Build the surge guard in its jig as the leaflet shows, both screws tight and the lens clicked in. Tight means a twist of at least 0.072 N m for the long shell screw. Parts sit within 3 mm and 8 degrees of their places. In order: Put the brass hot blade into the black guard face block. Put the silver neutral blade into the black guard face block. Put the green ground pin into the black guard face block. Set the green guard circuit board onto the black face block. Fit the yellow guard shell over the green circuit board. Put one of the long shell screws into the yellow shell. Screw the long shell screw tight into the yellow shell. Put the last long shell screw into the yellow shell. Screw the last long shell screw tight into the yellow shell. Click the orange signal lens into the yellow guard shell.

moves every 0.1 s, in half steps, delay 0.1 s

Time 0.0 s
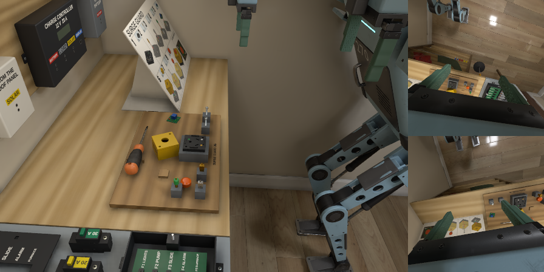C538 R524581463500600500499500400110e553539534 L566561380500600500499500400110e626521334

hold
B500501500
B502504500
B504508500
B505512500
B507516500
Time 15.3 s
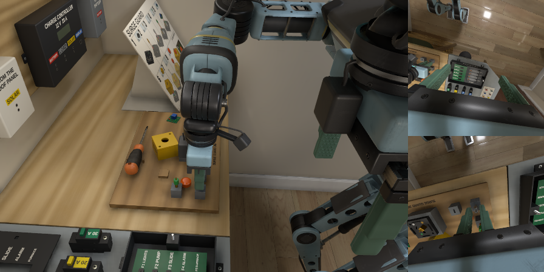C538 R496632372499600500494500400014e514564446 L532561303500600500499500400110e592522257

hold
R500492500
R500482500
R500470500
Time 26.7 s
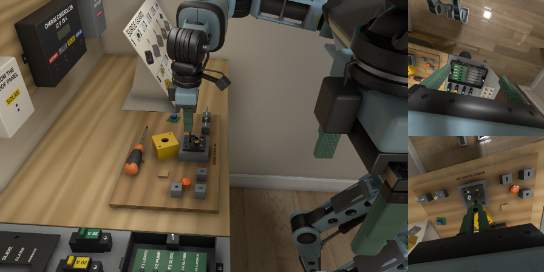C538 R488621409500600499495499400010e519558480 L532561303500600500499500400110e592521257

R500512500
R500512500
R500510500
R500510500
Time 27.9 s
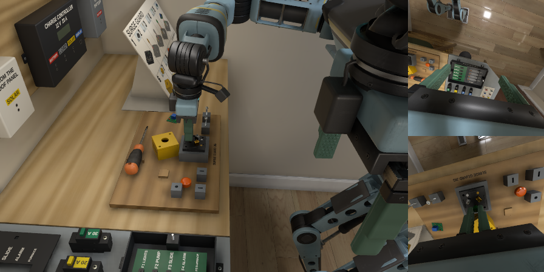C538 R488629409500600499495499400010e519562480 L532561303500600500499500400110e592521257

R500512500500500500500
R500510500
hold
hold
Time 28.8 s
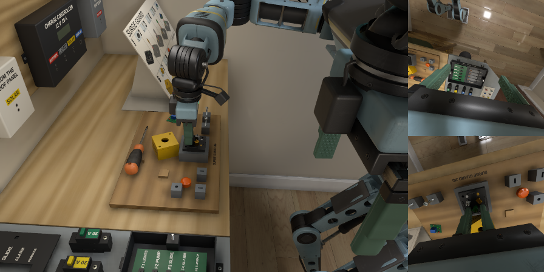C538 R488630409501600499495499400019e519563479 L532561303500600500499500400110e592521257

R492460523500504500500
R483466547500510500500e514478533
R476478573500516500500e521484547
R472490586500520500500e527492556
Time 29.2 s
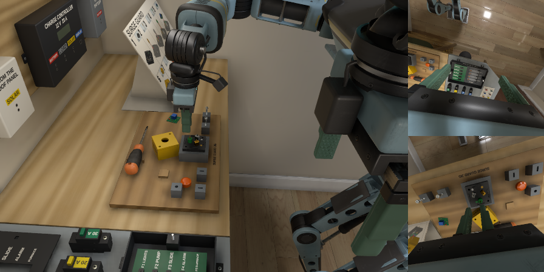C538 R487623414501600499492499400019e520559484 L532561303500600500499500400110e592522257

R470500592500522500500
R470512592501522498500
R470520590501520498500
R473526584502518501500
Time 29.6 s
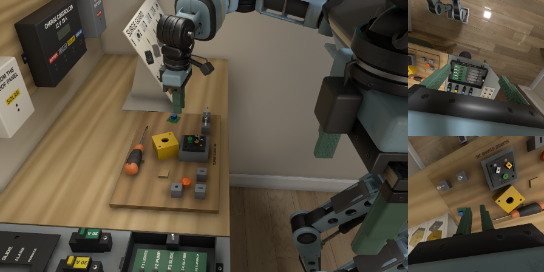C538 R480622434501600499476499403019e526559495 L532561303500600500499500400110e592521257

R480532563502514501500
R486536540500508500500
R494532517
R498522505
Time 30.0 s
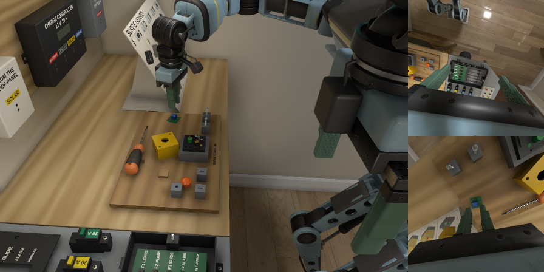C538 R476629448501600499466500406019e530563502 L532561303500600500499500400110e592521257

R500514500
R501508498
hold
hold
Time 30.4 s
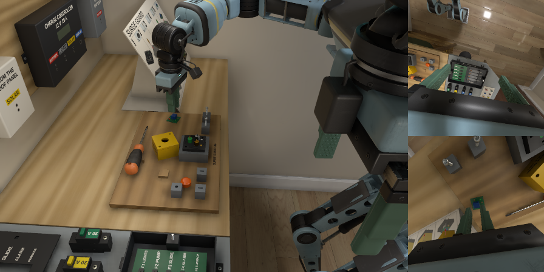C538 R475633449501600499465500406019e530565502 L532561303500600500499500400110e592521257

R498500499
hold
hold
hold
R500516500502502501511
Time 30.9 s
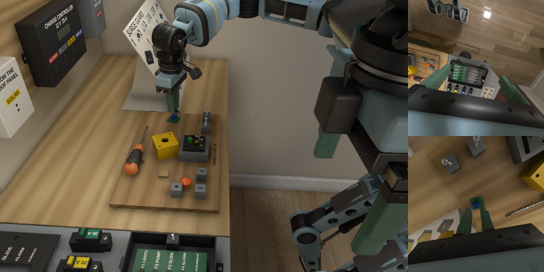C538 R475633449501600499466500406019e530565501 L532561303500600500499500400110e592521257

R500530500
R500532500
R500524500
R500514500499500502500
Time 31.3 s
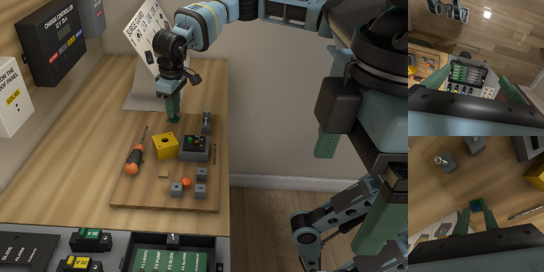C538 R475638449501600500465500406030e530567501 L532561303500600500499500400110e592521257

hold
hold
hold
R500500500500500500470
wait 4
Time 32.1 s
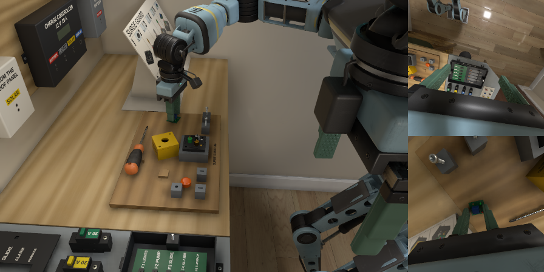C538 R475639449500600500465500406030e530568501 L532561303500600500499500400110e592521257

hold
hold
hold
R500492500
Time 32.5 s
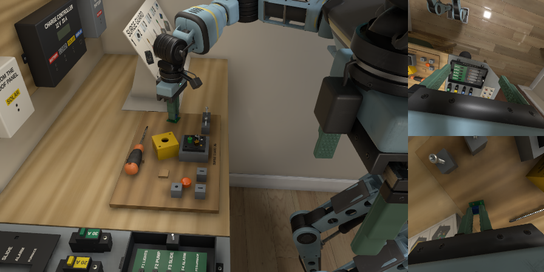C538 R475639449500600500465500406015e530568501 L532561303500600500499500400110e592521257

R500478500
R502462495500504500500e500474500
R504446486500508500500
R511440472501522498500
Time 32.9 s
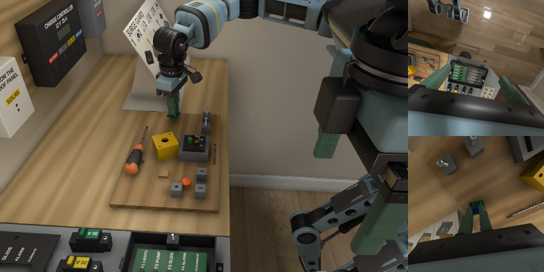C538 R475633448500600500463500407015e530565501 L532561303500600500499500400110e592521257

R520440452501542498500
R529450436500558500500
R533458427500568500500
R534470421500574500500e479474460
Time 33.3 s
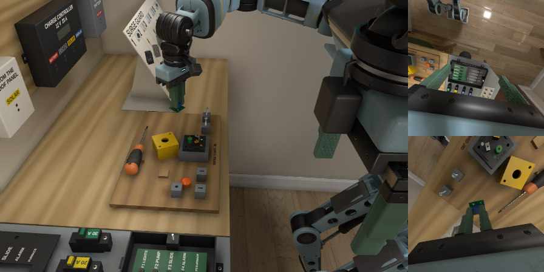C538 R480621437500600500433500426015e528559498 L532561303500600500499500400110e592521257

R534478421500578500500e481476460
R536488420498578499500e479482455
R535496417498578499500
R532506429501566498500
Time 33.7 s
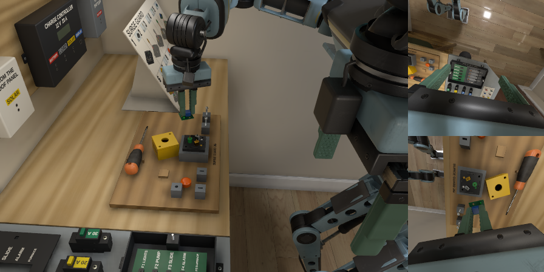C538 R488617419500600499403500475015e524554489 L532561303500600500499500400110e592521257

R523516449500546500500
R513524471500526500500
R505524489
R501520498498502499500
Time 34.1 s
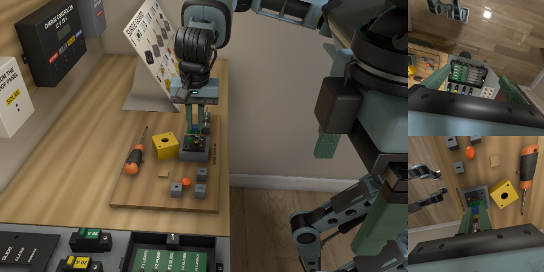C538 R493621409501600500400501505015e520554481 L532561303500600500499500400110e592521257

R500512500
hold
R499502502
hold
hold
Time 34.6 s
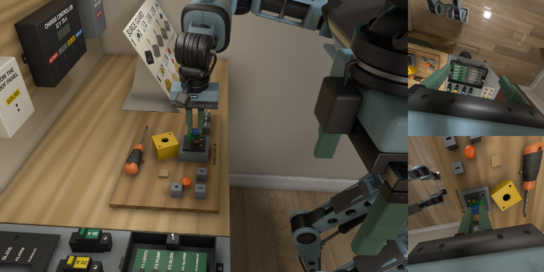C538 R493623409501600499400501505015e520556481 L532561303500600500499500400110e592521257

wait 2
R500502500502500501500
R502504501
R502504501501500503500
R502506501
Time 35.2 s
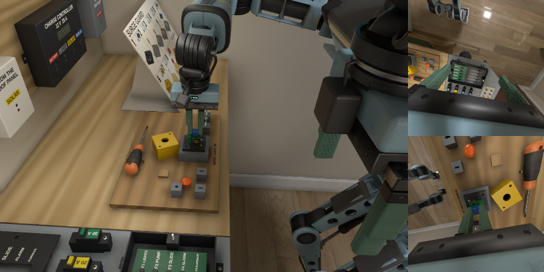C538 R493624409500600500400500505015e520556480 L532561303500600500499500400110e592522257

R502506501
R502506501
R500508500
R500510500
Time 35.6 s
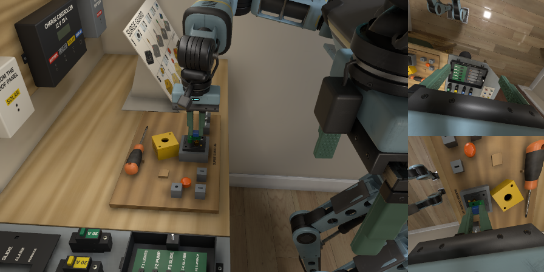C538 R493625409500600500400500505015e520557481 L532561303500600500499500400110e592522257

R500510500
R500510500
R500508500
hold
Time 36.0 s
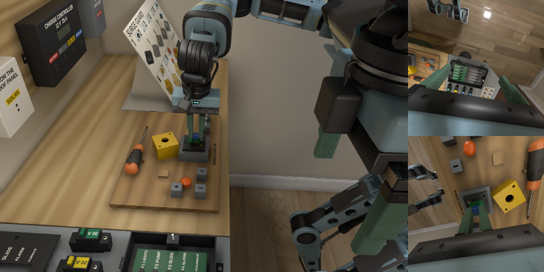C538 R493627409500600500400500505015e519558481 L532561303500600500499500400110e592521257

hold
R500502500500500500540
R500498500502500501540
R500480500500500500540
R498464499500496500540
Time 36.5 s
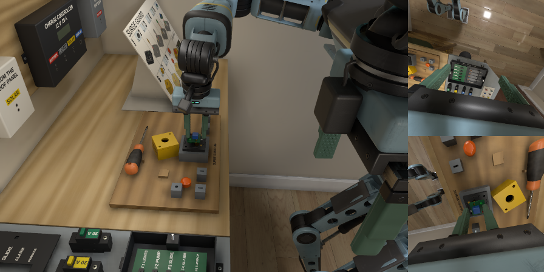C538 R493627409499600500400499505037e519558480 L532561303500600500499500400110e592522257

R489466500500476500500e503480499
R480478500500450500500e500490496
R473486501500430500500e498500495
R471494502500420500500e497504492
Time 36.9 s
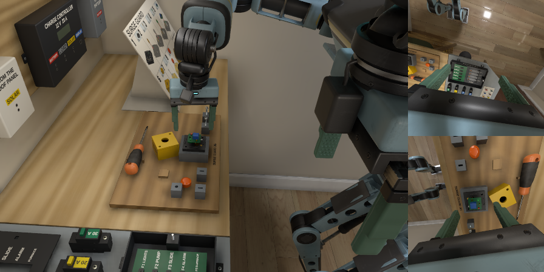C538 R491620409499600500401499486077e520555480 L532561303500600500499500400110e592522257

R471496500500416500500
R471500500500416500500
R473506501501414498500
R472502503500414500500
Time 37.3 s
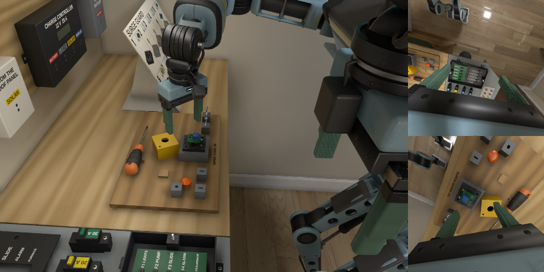C538 R485620410499600500428499430077e519556478 L532561303500600500499500400110e592521257

R472504503500414500500
R471506500502414501500
R471508500502414501500
R471510500500418500500
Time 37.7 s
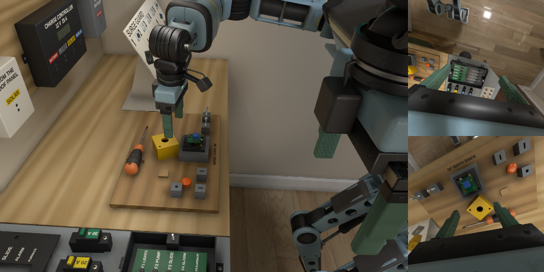C538 R478620410500600500486500401077e518559476 L532561303500600500499500400110e592521257

R475516502500434500500
R481520503500452500500e496506489
R491522500500474500500
R498520499
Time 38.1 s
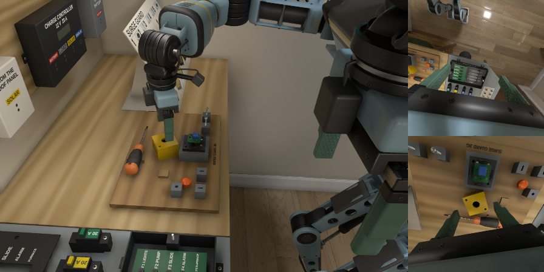C538 R473624410500600500536500407077e517562473 L532561303500600500499500400110e592521257

R500514500
R499508502
R499504502
R500502500
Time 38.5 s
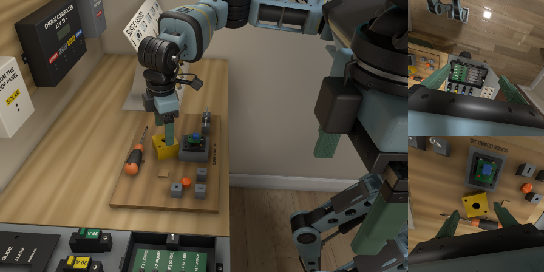C538 R473627410500600500539500408077e517563473 L532561303500600500499500400110e592521257

hold
hold
hold
R500516500
R501530498
